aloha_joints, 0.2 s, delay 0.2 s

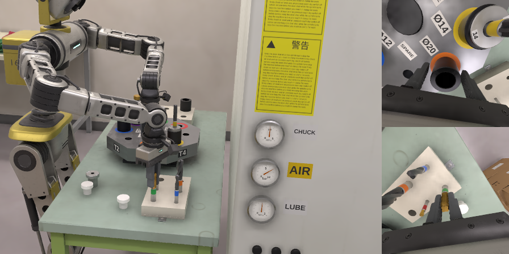R joints 82 64 -97 89 -93 75 -129, 457 -377 99, 0 0 -100, -44 -90 0, 14. L joints 83 2 -99 86 -96 80 -52, 389 -68 111, 0 0 -100, 68 -73 1, 68. Torso joints 473. Base. Camera 668 -1637 767, -8 93 -36, 99 10 5
[1.455, 0.037, -1.725, 1.509, -1.681, 1.403, -0.907, 0.62, 1.426, 1.111, -1.698, 1.547, -1.629, 1.311, -2.243, 0.13, 0.473, 0.000, 0.000, 0.000]

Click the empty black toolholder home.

[1.485, 0.042, -1.700, 1.524, -1.654, 1.432, -0.902, 0.62, 1.425, 1.111, -1.699, 1.547, -1.633, 1.307, -2.242, 0.00, 0.473, 0.000, 0.000, 0.000]
